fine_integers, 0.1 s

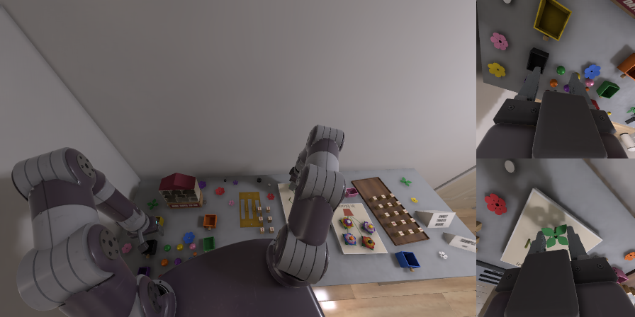R 395 -464 64, -1 1 -100, 52 -85 -1, 44. L 332 255 115, 1 0 -100, 0 -100 0, 59. Base. Head -17 50. Camera 16 -24 876, 62 -19 -77, -30 -96 0
39538,-46354,6389,-30162,-8501,121,4425,33159,25518,11522,-31402,-19,-137,5900,0,0,0,-3001,8694

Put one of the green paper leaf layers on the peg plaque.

39553,-46293,5425,-30164,-8500,118,4400,33166,25526,11519,-31412,-20,-150,5900,5,-2,4,-2984,8694
